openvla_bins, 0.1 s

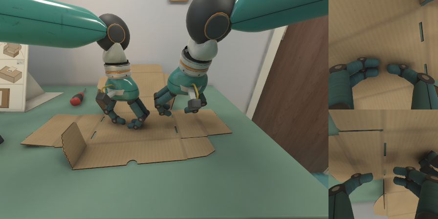R 37 7 378, -14 62 77, -98 -1 -17, 40, tips 0 -29 129, 12 27 131, -12 28 130. L -108 49 384, 1 89 46, -96 -13 26, 15, tips 0 16 125, 12 -16 127, -12 -16 127. Base. Head -7 28. Camera 221, 0 -88 -47

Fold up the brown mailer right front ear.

132 128 121 114 128 127 80 128 128 128 128 128 128 128 128 128 128 128 128 128 128 128 47 128 128 128 128 128 128 128 128 128 128 128 128 128 128
